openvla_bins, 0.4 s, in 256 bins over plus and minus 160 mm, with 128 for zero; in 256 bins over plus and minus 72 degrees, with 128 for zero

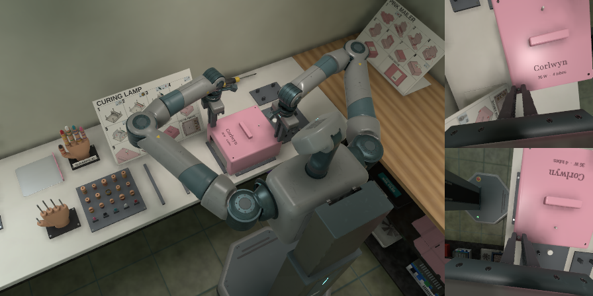R 236 -47 1669, -4 57 82, -44 -75 49, 15. L -44 -109 1700, -4 57 82, 40 76 -51, 15. Base. Camera 1464, 4 -57 -82

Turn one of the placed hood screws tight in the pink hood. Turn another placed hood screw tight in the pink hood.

128 128 128 131 81 60 29 128 128 128 131 81 60 30 128 128 128
